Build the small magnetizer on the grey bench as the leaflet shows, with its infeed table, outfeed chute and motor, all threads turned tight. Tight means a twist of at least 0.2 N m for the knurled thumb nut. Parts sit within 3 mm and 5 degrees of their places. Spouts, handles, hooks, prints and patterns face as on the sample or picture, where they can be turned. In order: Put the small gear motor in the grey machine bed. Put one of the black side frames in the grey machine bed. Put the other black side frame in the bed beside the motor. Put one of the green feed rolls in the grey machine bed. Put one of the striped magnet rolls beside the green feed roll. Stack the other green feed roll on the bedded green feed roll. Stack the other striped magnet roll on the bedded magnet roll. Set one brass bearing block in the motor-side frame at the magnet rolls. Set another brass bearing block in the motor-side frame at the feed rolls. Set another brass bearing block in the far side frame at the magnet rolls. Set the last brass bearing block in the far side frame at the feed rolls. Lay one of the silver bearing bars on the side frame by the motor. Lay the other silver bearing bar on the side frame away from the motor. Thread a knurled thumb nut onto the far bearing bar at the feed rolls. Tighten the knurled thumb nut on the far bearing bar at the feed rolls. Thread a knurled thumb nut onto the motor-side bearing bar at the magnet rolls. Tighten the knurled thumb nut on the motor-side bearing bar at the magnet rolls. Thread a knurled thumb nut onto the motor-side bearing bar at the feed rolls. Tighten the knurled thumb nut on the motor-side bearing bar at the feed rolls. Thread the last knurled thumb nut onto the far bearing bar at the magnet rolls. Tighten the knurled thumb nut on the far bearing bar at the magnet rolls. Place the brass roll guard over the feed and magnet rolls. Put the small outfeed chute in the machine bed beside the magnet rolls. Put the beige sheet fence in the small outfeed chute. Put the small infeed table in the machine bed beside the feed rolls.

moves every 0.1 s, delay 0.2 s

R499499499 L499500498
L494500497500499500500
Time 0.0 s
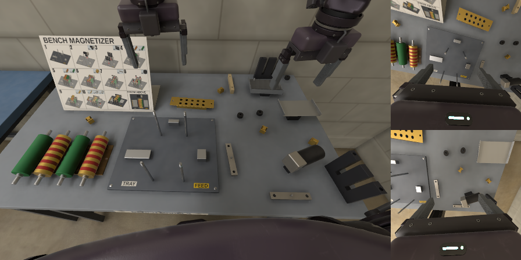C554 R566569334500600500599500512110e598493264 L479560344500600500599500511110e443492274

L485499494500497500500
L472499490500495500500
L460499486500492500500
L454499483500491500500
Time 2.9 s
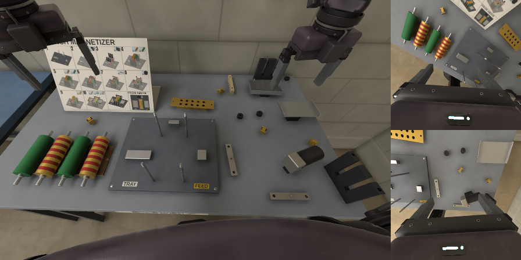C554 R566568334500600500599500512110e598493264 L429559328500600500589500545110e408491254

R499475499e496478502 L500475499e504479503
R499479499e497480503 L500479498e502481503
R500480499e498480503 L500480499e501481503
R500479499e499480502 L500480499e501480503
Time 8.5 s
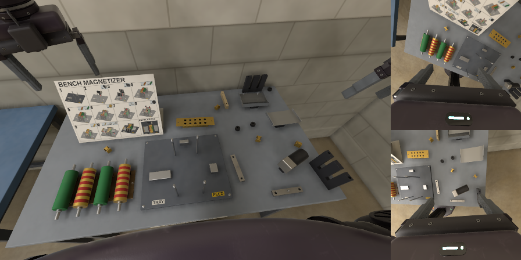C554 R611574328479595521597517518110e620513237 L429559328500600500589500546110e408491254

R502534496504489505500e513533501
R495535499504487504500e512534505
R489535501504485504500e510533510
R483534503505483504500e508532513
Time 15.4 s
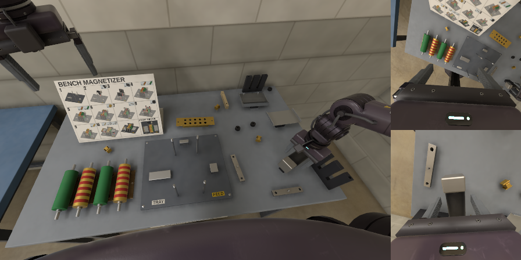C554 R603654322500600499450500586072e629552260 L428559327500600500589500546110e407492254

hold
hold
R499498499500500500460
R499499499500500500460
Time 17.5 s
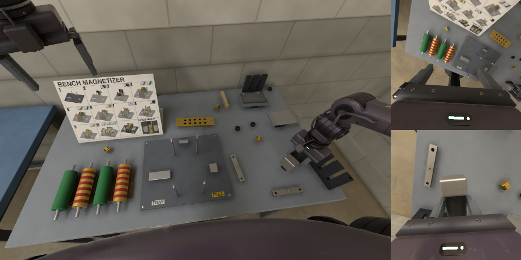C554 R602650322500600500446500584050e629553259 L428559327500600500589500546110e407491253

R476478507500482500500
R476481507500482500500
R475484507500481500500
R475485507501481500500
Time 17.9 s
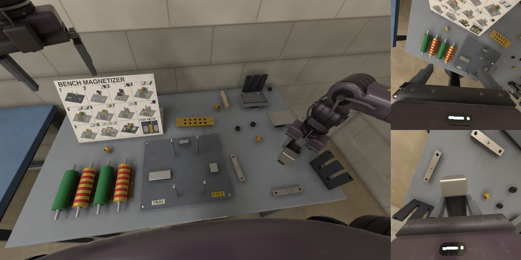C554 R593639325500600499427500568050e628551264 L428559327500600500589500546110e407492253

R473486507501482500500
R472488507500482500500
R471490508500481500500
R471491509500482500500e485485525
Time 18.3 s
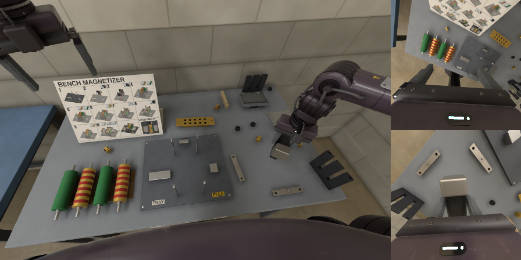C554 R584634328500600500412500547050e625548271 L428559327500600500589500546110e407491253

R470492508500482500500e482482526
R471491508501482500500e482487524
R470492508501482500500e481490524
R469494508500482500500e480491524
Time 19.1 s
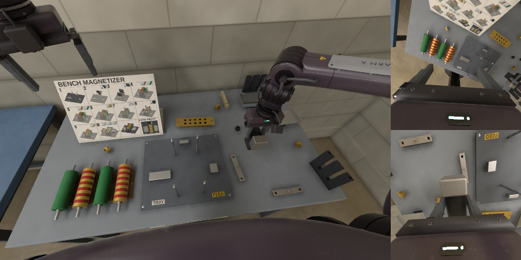C554 R557630337500600499401500488050e610539292 L428559327500600500589500546110e407492253

R470494508501482500500
R470495507500482500500
R469495508500482500500
R469495508501482500500
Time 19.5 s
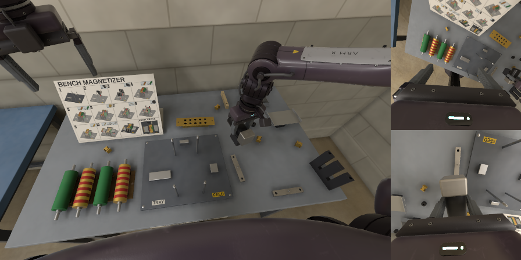C554 R543628341500600500408500461050e600536301 L428559327500600500589500546110e407491253

R469495508501481500500
R470496507500481500500
R470497507500482500500
R471497507501482500500
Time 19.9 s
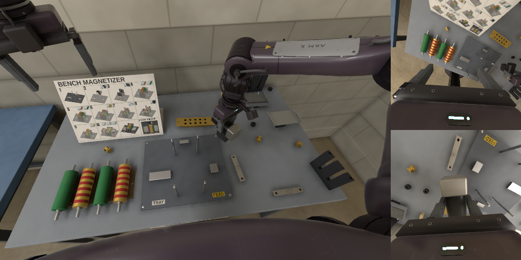C554 R530628345500600500423500436050e589534307 L428559327500600500589500546110e408491253

R471497507501482501500
R471498506500482501500
R472500505500482500500e466499507
R473502504500482500500e467498505
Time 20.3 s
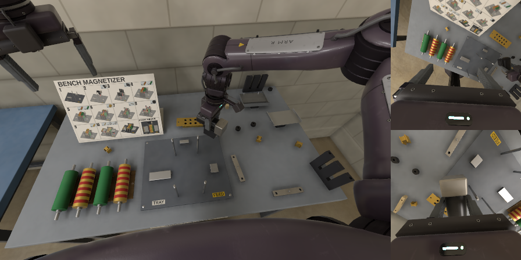C554 R517628349500600500444500417050e576534312 L428559327500600500589500546110e408491253

R473504504501481500500
R475506502501482500500
R476509500500482500500e471513504
R477513499500482500500e472514503
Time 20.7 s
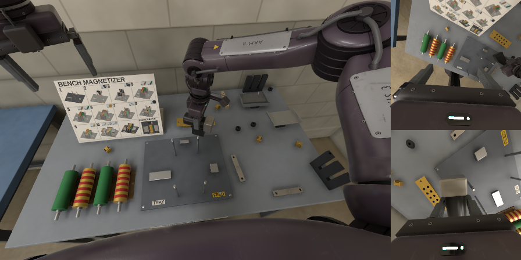C554 R504631352500600500470500405050e563533314 L428559327500600500589500546110e408491253

R478517498500482501500e472511501
R480518497500483501500
R486519497501487500500
R491516498501492500500
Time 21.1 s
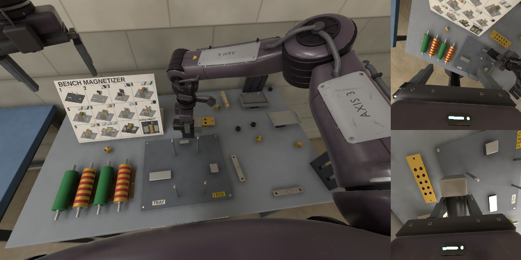C554 R493638352500600500498500400050e551538315 L428559327500600500589500546110e408491253

R497509498500496500500
hold
hold
hold
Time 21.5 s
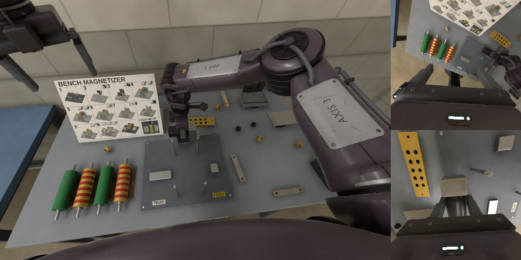C554 R488646352500600500512500401050e545542315 L428559327500600500589500546110e408491252

hold
hold
R502496499
R503496499
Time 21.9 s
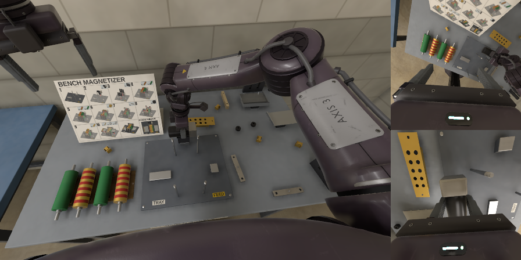C554 R488646352500600500512500401050e545542315 L428559327500600500589500546110e408491253

hold
hold
hold
hold
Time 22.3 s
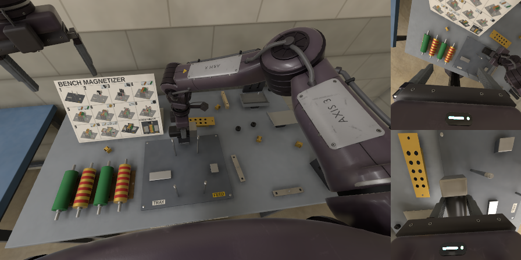C554 R489646352500600500512500401050e546542315 L428559327500600500589500546110e408491253

R501499497
R502502496500500499500
R502503497
R501502498
R501500498
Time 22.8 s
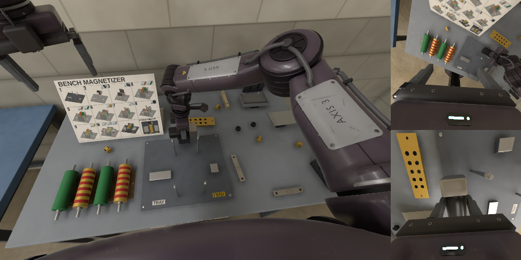C554 R489647351501600500512500401050e545543315 L428559327500600500589500546110e408491253

hold
hold
hold
R501501498
R501506498
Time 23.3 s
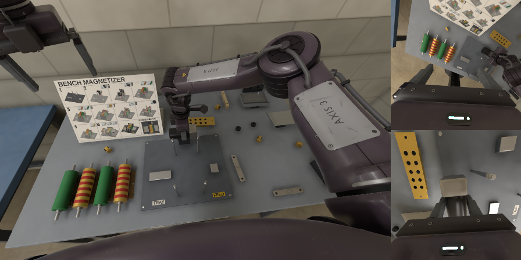C554 R489649351501600500512500401050e545544315 L428559327500600500589500546110e408491252

R502508498
R502507499
R502503499
hold
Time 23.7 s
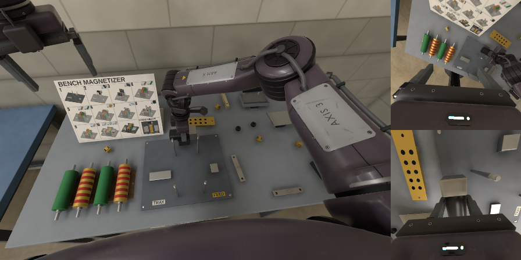C554 R489652351501600500512500401050e544546315 L428559327500600500589500546110e408491253

hold
R501498498500500500515
hold
hold
hold
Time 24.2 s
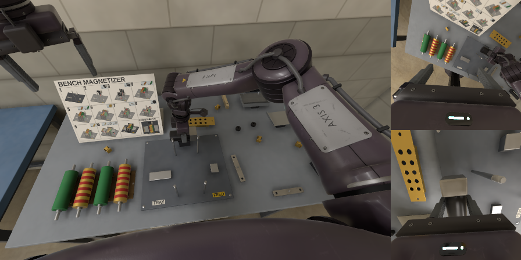C554 R489654351501600500512500401050e543547315 L428559327500600500589500546110e408491253

hold
hold
R502498499
R502490499
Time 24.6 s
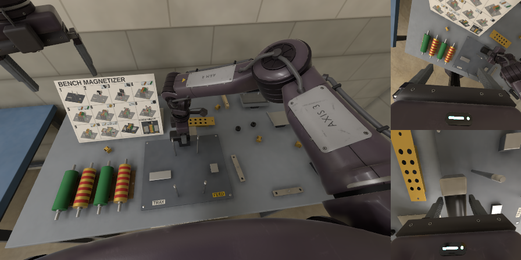C554 R489653351501600500512500401065e543547315 L428559327500600500589500546110e408491253

R502479499500501500472
R505473499
R509471500500502500500
R524470502500506500500
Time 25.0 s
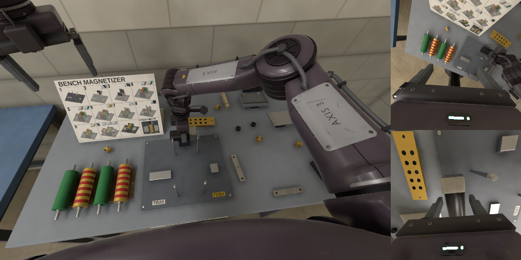C554 R489649352501600500511500401065e545544315 L428559327500600500589500546110e408491253

R539472504500511501500
R550480502500513501500
R555488498500514500500
R555495492500515500500
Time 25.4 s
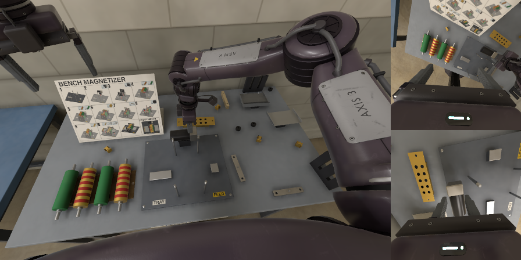C554 R499636353501600500502500400037e556536315 L428559327500600500589500546110e408492253

R554499488500515500500
R553502485500514500500
R552503483500514500500
R553504482500514499500e541501480
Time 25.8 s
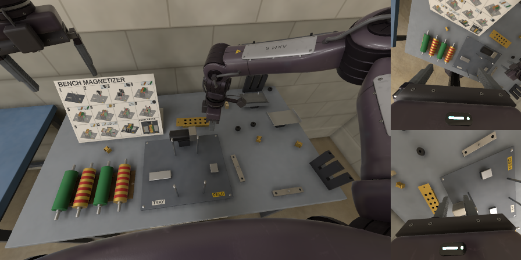C554 R522633350500600500480500402037e578534311 L428559327500600500589500546110e407492253

R553505482499514499500e538501478
R551505482499514500500
R551505482500513500500
R552504482500513500500
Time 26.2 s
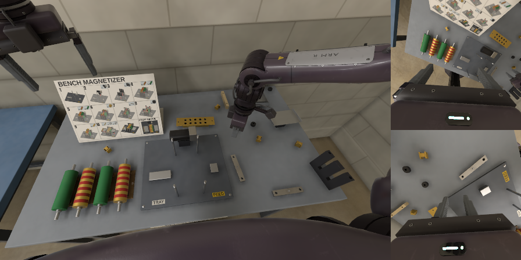C554 R542635344501600500462501408037e598534302 L428559327500600500589500546110e408491253

R552503482500514500500
R552502482500514500500
R552502482500514499500
R551501482500514499500
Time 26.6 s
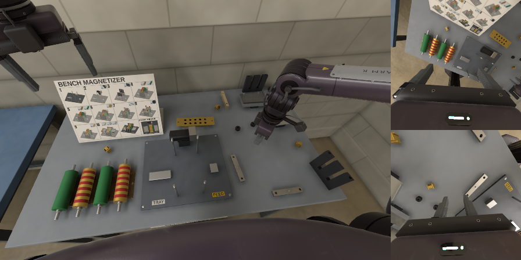C554 R565637337500600500443500418037e616539287 L428559327500600500589500546110e407492253

R552501482500514500500
R551499482500514500500
R551497482500514499500
R548495484500514499500
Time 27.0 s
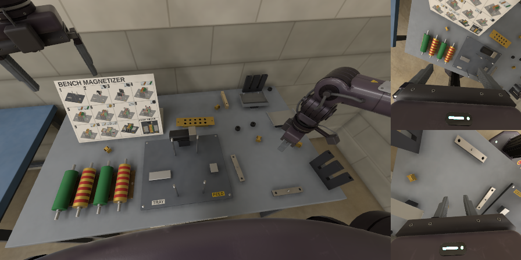C554 R591638328500600500425500434037e627547268 L428559327500600500589500546110e407492254

R545494485500513500500
R538493486500511500500e503502480 Le502500503
R529493489500508499500e503494487
R529492489500508499500e501491489 Le501500501
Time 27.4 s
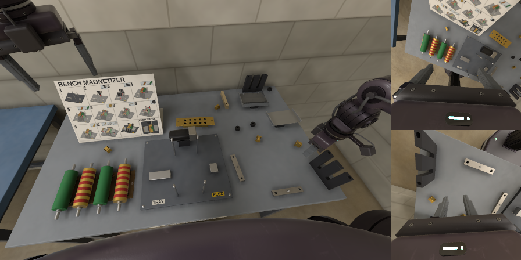C554 R610637322500600500414500449037e631555252 L428559327500600500589500546110e407492254

R526492490500508499500e502494491
R530495489500509499500e500493491 Le502500502
R539499486500511500500e499491489
R535505487500510500500e500492492
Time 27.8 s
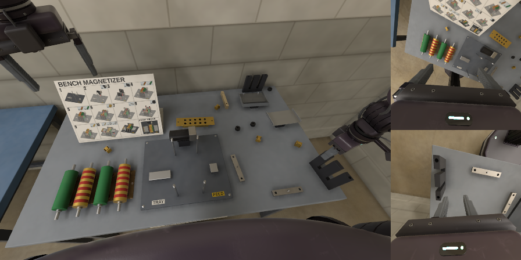C554 R625634317500600500408500462037e631553245 L428559327500600500589500546110e407492254

R522511492500507500500e500495499
R509511496
R502505498
R499500499501500499500
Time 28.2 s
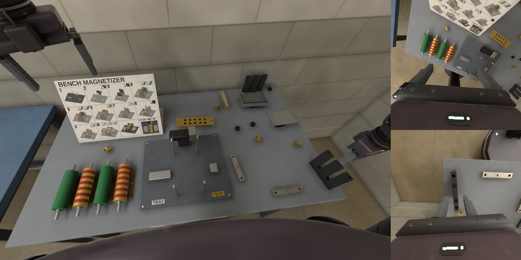C554 R639637312499600500403499475037e631549242 L428559327500600500589500546110e407491254

hold
hold
R498504499500500500500
R496514501
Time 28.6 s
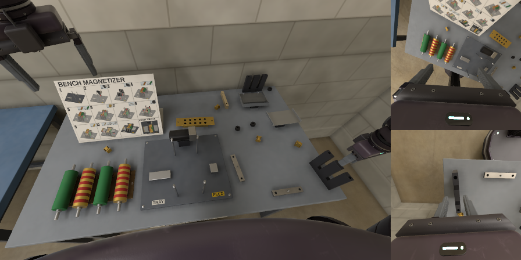C554 R640638312500600500403500476037e631549241 L428559327500600500589500546110e407491254

R496524501
R497532500
R498531499
R499522499
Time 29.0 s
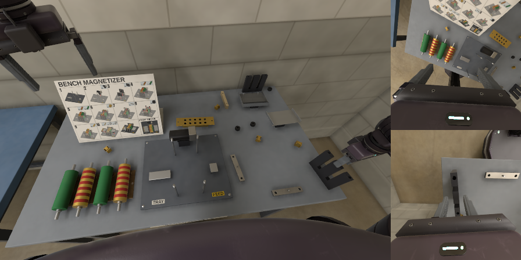C554 R639644313500600500403500476037e631550244 L428559328500600500589500546110e407492254

R499512498
hold
hold
R500499499500500500464
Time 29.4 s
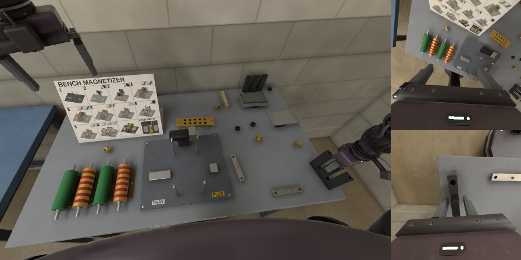C554 R639655312500600500403500476037e631551247 L428559327500600500589500546110e407491254

hold
R499499499
hold
hold
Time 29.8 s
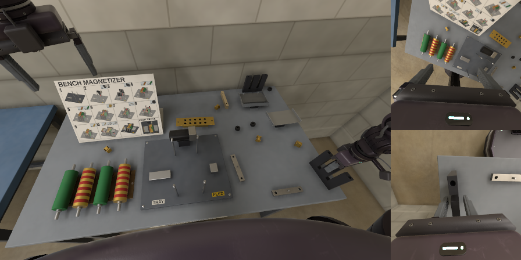C554 R639655313500600500403500476037e631551247 L428559327500600500589500546110e407491254

hold
hold
hold
hold
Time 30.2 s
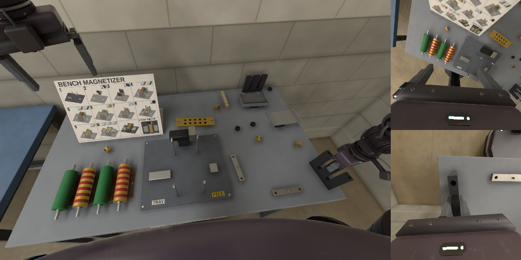C554 R639655312500600500403500476016e631551247 L428559327500600500589500546110e407491254

hold
hold
hold
R498499499
R497499500
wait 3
R499488499
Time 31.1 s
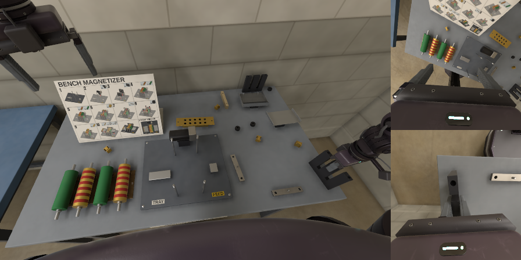C554 R639655313500600500403500476016e631551248 L428559327500600500589500546110e407492254

R497478499
R488471500501497500500
R475469500500493500500
R461473502500489500500
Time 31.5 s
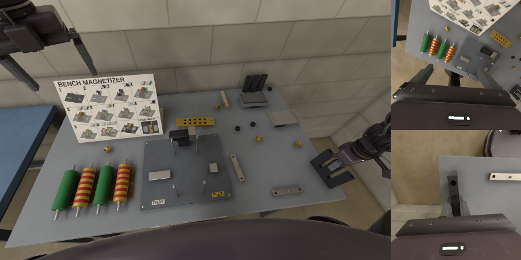C554 R638653313500600500403500476016e631550246 L428559327500600500589500546110e407491254

R452482503500486500500
R448488503500485500500
R447491502500485500500
R447492500500485500500
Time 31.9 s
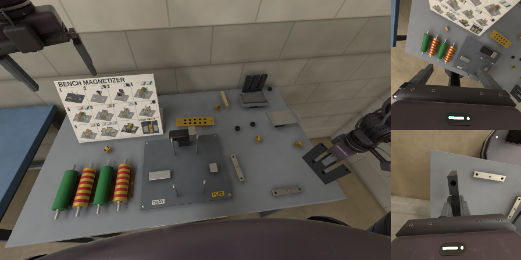C554 R623641314500600500408500461016e631549245 L428559327500600500589500546110e407492254

R447493499500485501500
R447493497500485500500
R449493497501486500500
R460493497500489500500
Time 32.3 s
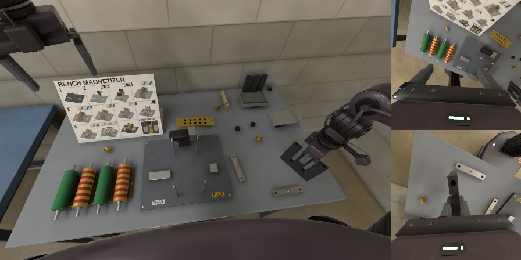C554 R600639315500600500420500441016e631551251 L428559327500600500589500546110e407491253

R471492496500492501500
R475492496500494501500e496499516 Le502500503
R476492496500494500500e496496519
R470487497500491500500e492490525 Le501500503
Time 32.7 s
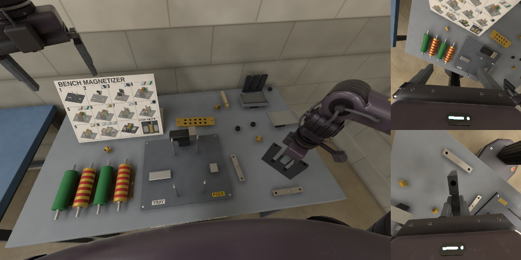C554 R582636314500600500431500427016e630554260 L428559327500600500589500546110e408491253

R461483494500488500500e489485531 Le501501502
R456478493501487500500e486481533
R455475491500486500500e481479536
R455472490500486500500e477472536
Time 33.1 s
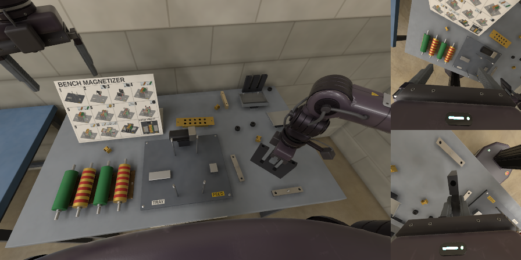C554 R569632312500600500442500419016e626550270 L428559327500600500589500546110e407491254

R455471490500486500500e472463534
R455471489500486500500e467456530
R454471488501486501500e463452523
R454472487501485501500e459451517
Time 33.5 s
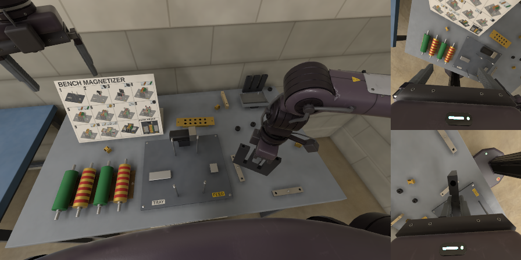C554 R550621308500600500460500408016e617538285 L428559327500600500589500546110e408491253

R453475487500485500500e457460517
R452479485500485500500e455472518
R450484483500485501500e455481518
R451491481500484501500e452487518
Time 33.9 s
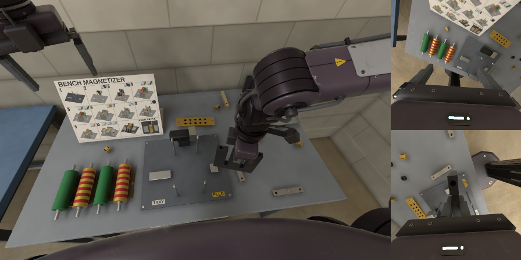C554 R533612304501600500479500402016e599518294 L428559327500600500589500546110e408491253

R453502479500485501500e450493518
R461510482500488501500e456500515
R476514488499492501500e470505511
R488513494
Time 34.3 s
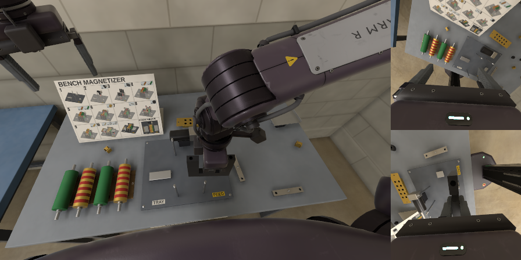C554 R510608296501600501504501400016e578511302 L428559327500600500589500546110e408491253

R498506498500499501500
hold
hold
hold
